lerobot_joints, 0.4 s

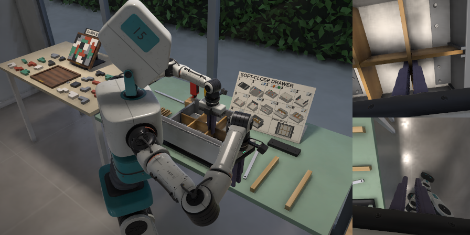R joints 108 82 -86 123 -75 107 113, 330 -360 214, -1 0 -100, -94 -35 0, 18. L joints 89 27 -90 97 89 -90 -80, 456 89 95, 0 1 -100, 50 -87 0, 7. Torso joints 401. Base. Camera -115 -1039 1027, 27 79 -56, 94 -35 -4
{"right_j1.pos": 108.1, "right_j2.pos": 81.6, "right_j3.pos": -86.3, "right_j4.pos": 123.2, "right_j5.pos": -75.2, "right_j6.pos": 106.5, "right_j7.pos": 113.3, "right_grip.pos": 14, "left_j1.pos": 88.7, "left_j2.pos": 26.9, "left_j3.pos": -89.7, "left_j4.pos": 97.1, "left_j5.pos": 88.6, "left_j6.pos": -90.1, "left_j7.pos": -79.7, "left_grip.pos": 6, "t1.pos": 401.1, "forward.pos": 0.0, "left.pos": 0.0, "turn_left.pos": 0.0}

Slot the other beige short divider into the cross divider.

{"right_j1.pos": 108.1, "right_j2.pos": 81.6, "right_j3.pos": -86.4, "right_j4.pos": 123.2, "right_j5.pos": -75.2, "right_j6.pos": 106.5, "right_j7.pos": 113.3, "right_grip.pos": 14, "left_j1.pos": 88.5, "left_j2.pos": 26.9, "left_j3.pos": -89.8, "left_j4.pos": 97.1, "left_j5.pos": 88.4, "left_j6.pos": -89.9, "left_j7.pos": -79.7, "left_grip.pos": 18, "t1.pos": 401.1, "forward.pos": 0.0, "left.pos": 0.0, "turn_left.pos": 0.0}
